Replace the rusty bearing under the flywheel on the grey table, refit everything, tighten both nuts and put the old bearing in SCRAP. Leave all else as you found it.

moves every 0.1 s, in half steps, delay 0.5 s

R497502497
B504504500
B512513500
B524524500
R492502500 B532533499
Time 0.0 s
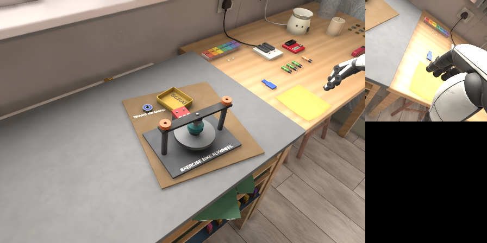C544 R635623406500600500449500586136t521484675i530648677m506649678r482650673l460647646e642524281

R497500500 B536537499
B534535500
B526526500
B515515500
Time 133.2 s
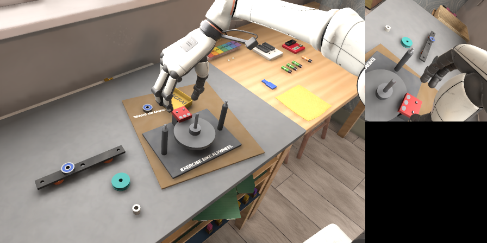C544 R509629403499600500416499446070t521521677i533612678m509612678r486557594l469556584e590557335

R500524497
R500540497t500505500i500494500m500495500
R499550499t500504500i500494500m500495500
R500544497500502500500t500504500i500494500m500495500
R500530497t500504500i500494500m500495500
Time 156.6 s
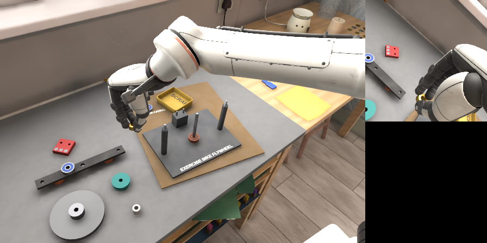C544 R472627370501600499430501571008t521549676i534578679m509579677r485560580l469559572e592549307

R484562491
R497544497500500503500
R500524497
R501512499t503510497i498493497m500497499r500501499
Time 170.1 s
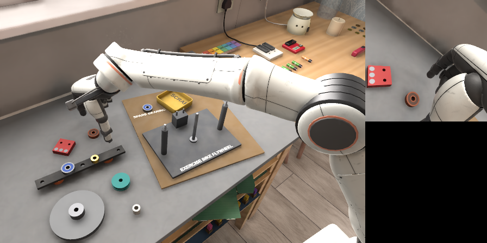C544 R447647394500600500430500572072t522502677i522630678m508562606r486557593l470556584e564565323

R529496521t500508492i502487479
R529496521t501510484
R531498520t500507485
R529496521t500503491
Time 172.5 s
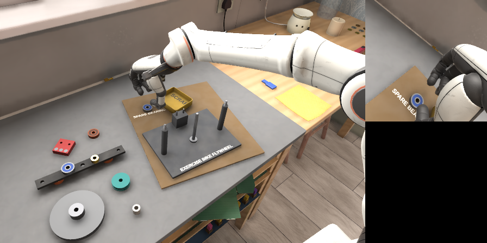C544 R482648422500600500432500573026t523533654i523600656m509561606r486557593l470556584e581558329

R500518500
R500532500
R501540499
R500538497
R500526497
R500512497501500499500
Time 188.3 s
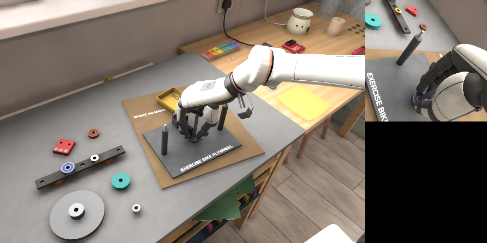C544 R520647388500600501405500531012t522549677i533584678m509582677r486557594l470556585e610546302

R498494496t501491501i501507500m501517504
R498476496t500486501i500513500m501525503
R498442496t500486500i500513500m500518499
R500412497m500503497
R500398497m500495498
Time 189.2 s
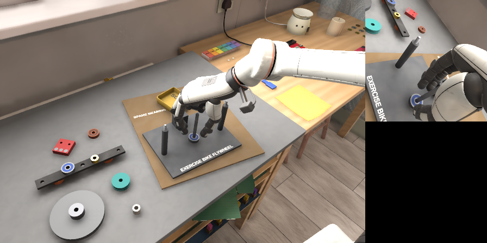C544 R520638388500600500405500531045t521536677i534597678m509606680r486557594l470556585e613545299

R413496464500522500500
R399506459500526500500
R393510457500526500500
R395518458501526501500
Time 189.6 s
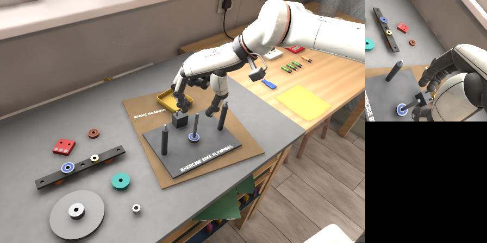C544 R518619387499600500406499533045t521533677i534599678m509600678r486557594l470556585e614545297

R398526458501528501500
R400538458501528501500
R403552461501528501500
R408560462501528501500
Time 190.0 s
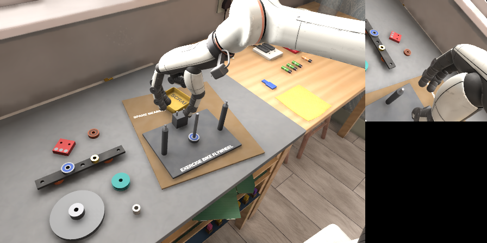C544 R499617380501600499413501549045t521533677i534599678m509600678r486557594l470556585e608546302

R411564465501526501500
R415562466501524501500
R423556468501522501500
R444542476500518503500
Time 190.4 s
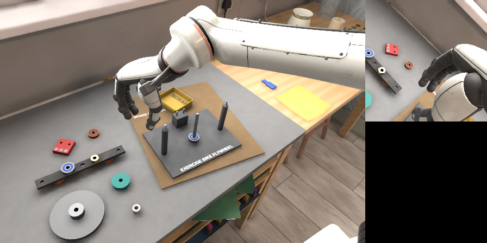C544 R477623372501600499425501566045t521533677i534599678m509600678r486557594l470556585e594548306

R465528485500510503500
R484512491501504501500
hold
hold
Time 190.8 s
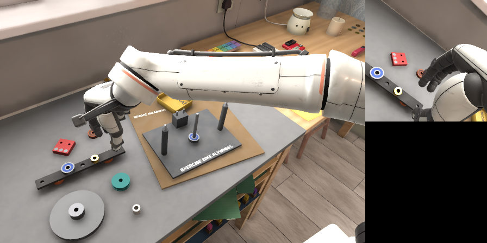C544 R458636365501600500440501580045t521533677i534599678m509600678r486557594l470556585e577554309

hold
R500510497t500503500i500496500m500497500
R500520497t500505500i500494500m500495500
R500530497t500505500i500494500
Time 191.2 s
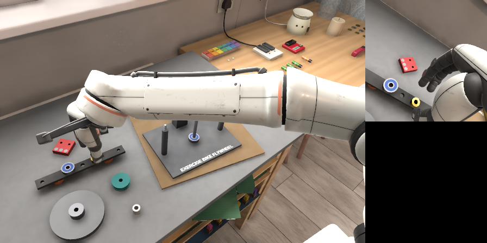C544 R452640363501600500446500584045t521533677i534599678m509600678r486557594l470556585e572557309

R503534497t500505500i500494500m500495500
R500528497t500504500i500494500m500495500
R500518497t500504500i500494500m500495500
R500510497500500503500t500505500i500494500m500495500
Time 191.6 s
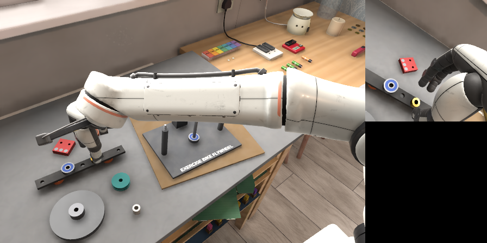C544 R452641363500600500446500584042t521535677i534597678m509598678r486557594l470556585e572557309

Rt500505500i500494500m500495500
R500502497500500500500t500505500i500494500m500495500
Rt500505500i500494500m500495500
Rt500505500i500493500m500495500
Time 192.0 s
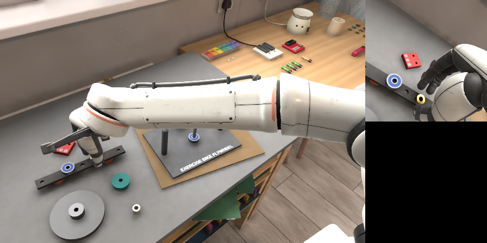C544 R452647363500600500445500584029t521541677i534589678m509592678r486557594l470556585e571557309

Rt500505500i500493500m500495500
Rt500500499i499498499m500495500
Rt500506498i499497498m500499499
Rt501511497i498495498m499498498r500501496l501500497
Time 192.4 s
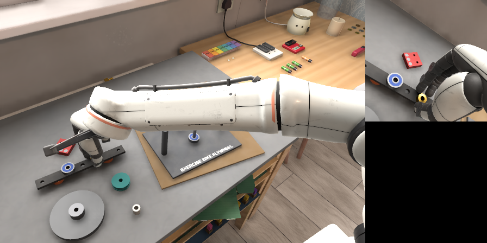C544 R452648363499600500445500584016t522546677i534582679m509585678r486557594l470556585e571557309

Rt501514496i499494498m499497497r500500496l501501496
Rt501510497i499495498m500497498r500500496
Rr500500496l501501496
Rt502509498i498494498m500496499r500500496
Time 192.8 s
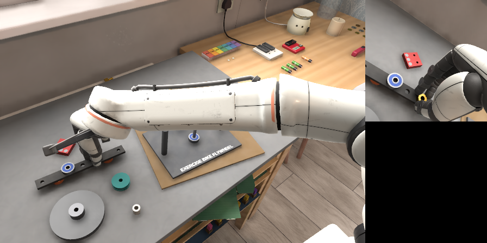C544 R452648363499600500445500584011t521547677i534578679m509581679r486557594l470556585e571557309

Rr500501496l501501497
R500494497r500501496l500501497
R500482497t502510497r499501496l500501497
R511466502500498500500r499501496l500501497
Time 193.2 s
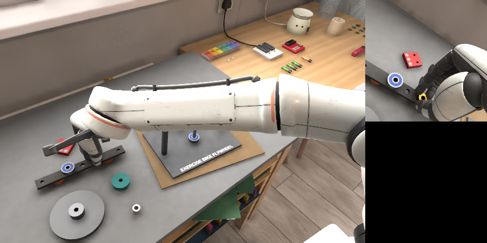C544 R452648363499600500445500584009t521550676i534578678m509582677r486557589l470557581e571557309

R532452510500490500500t502511497r499501497l500501497
R555444517500484500500m500496498r500501497l500501497
R573442523500478500500t501512497i499493498r500502498l500501498
R583444527500474500500i499492497
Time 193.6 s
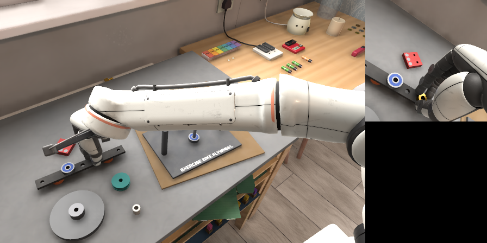C544 R452647363500600500445500584009t521549677i534578678m509581678r486558584l470558576e572557309

R586446530500474500500m500495498r499502499
R589448530501474499500t502512496
R589448530500476497500i498494498
R589456530499476499500
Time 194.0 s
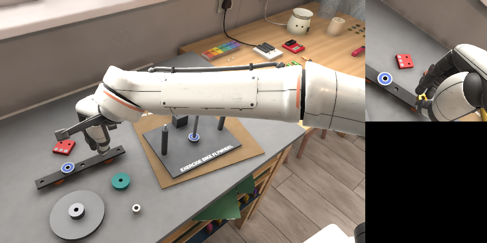C544 R461636366499600500438500579009t521550677i534578679m509581678r486559580l469559573e584551308

R593468531499472499500
R599484534500472497500
R601496535500472497500
R596506534500474497500
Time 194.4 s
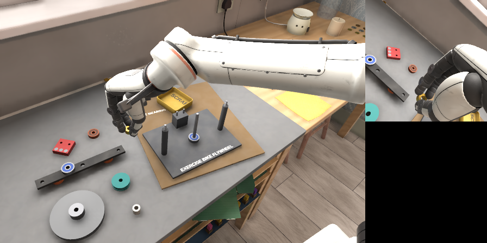C544 R480624373499600501424499565008t521550677i534577678m509581677r485561579l469560572e602546304

R588510531500478497500
R569514522499484499500
R543516512499490499500
R520514505500494497500
